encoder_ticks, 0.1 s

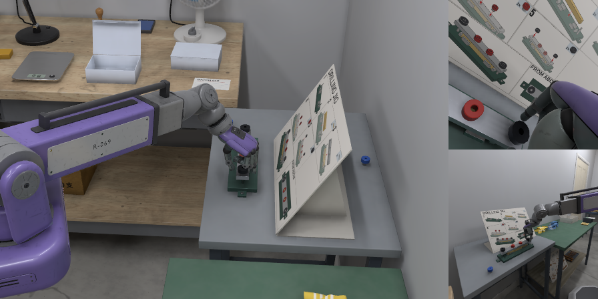R joints -32 81 68 -35 -66 71, 613 244 906, -1 0 -100, 88 -48 -1, 22, tips 15 19 122, 15 76 123, 7 35 82, -8 31 77, -18 32 68. Torso joints 696. Base. Camera 189 -968 1844, 24 79 -57, 96 -29 1
1688,2967,68,1652,1301,2852,22,15,19,122,15,76,123,7,35,82,-8,31,77,-18,32,68,696,0,0,2048

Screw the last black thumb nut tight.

1746,2958,31,1813,1507,2452,22,15,18,121,15,76,123,7,36,85,-8,31,78,-18,32,70,696,0,0,2048
